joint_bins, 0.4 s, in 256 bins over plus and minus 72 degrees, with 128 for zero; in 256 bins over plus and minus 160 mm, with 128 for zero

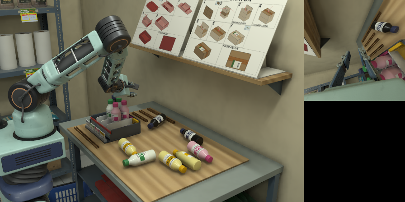R joints 44 53 62 135 -6 -38 23, 565 211 216, 74 55 -40, -12 -48 -87, 32. Torso joints 437. Base. Camera -231 -1136 726, 53 78 -34, 83 -56 -1

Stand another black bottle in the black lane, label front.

125 133 134 124 174 118 154 59 128 128 128 128
